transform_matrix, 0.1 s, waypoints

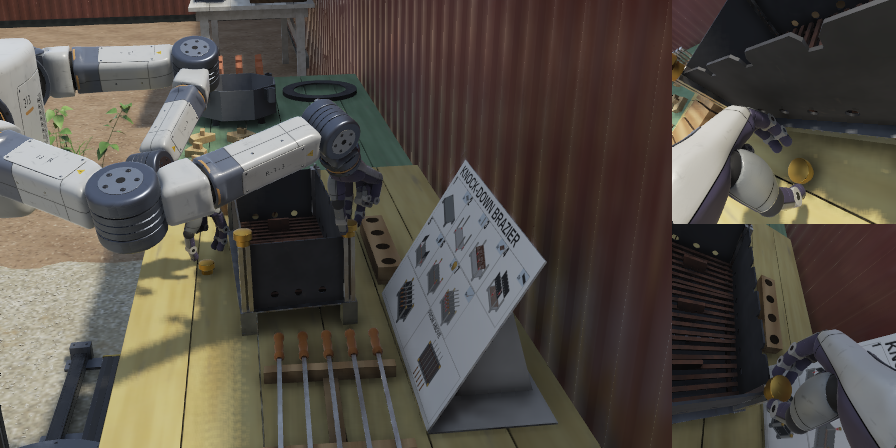R 667 -201 193, 0 0 -100, 50 87 0, 23, tips 15 28 124, 25 65 125, 5 65 125, -10 43 56, -22 41 51. L 411 33 53, 0 0 -100, -71 -71 0, 46, tips 15 -16 124, 24 -77 125, 6 -78 126, -10 -40 66, -21 -39 59. Base. Camera 501 -1454 732, 11 91 -39, 99 -12 -2
right matrix: -0.869 0.496 0.001 0.667 0.496 0.869 -0.003 -0.201 -0.002 -0.002 -1.000 0.193; gripper: 0.023; thumb: 0.015 0.028 0.124; index: 0.025 0.065 0.125; middle: 0.005 0.065 0.125; ring: -0.010 0.043 0.056; little: -0.022 0.041 0.051
left matrix: 0.709 -0.706 0.000 0.411 -0.706 -0.709 0.002 0.033 -0.002 -0.002 -1.000 0.053; gripper: 0.046; thumb: 0.015 -0.016 0.124; index: 0.024 -0.077 0.125; middle: 0.006 -0.078 0.126; ring: -0.010 -0.040 0.066; little: -0.021 -0.039 0.059
base: 0.000 0.000 0.000

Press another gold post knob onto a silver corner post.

right matrix: -0.869 0.495 0.001 0.667 0.495 0.869 -0.004 -0.201 -0.003 -0.003 -1.000 0.193; gripper: 0.010; thumb: 0.015 0.027 0.124; index: 0.025 0.066 0.125; middle: 0.005 0.066 0.125; ring: -0.010 0.043 0.055; little: -0.021 0.041 0.051
left matrix: 0.705 -0.710 -0.001 0.409 -0.710 -0.705 0.003 0.035 -0.002 -0.001 -1.000 0.039; gripper: 0.047
